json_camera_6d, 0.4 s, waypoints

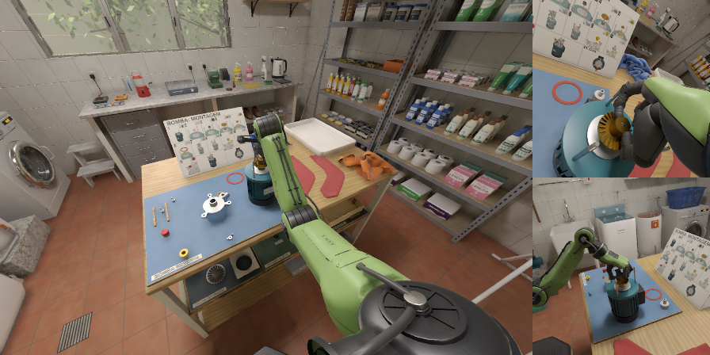R -17 -64 729, 0 76 65, -6 -65 75, 3, tips 7 34 106, 29 60 108, 6 44 69, -10 41 61. Base. Head -27 41. Camera 640, 0 -76 -65
{"arm": {"position": [-0.017, -0.064, 0.729], "rotation": [-0.998, 0.043, -0.046, -0.063, -0.653, 0.755], "gripper": 0.003, "thumb": [0.007, 0.034, 0.106], "index": [0.029, 0.060, 0.108], "middle": [0.006, 0.044, 0.069], "ring": [-0.010, 0.041, 0.061]}, "base": [0.000, 0.000, 0.000], "head": [-0.477, 0.710]}

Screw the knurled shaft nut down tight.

{"arm": {"position": [-0.017, -0.063, 0.730], "rotation": [-0.998, 0.043, -0.045, -0.062, -0.652, 0.755], "gripper": 0.000, "thumb": [0.018, 0.042, 0.102], "index": [0.022, 0.052, 0.103], "middle": [0.006, 0.044, 0.068], "ring": [-0.010, 0.042, 0.061]}, "base": [0.000, 0.000, 0.000], "head": [-0.478, 0.710]}
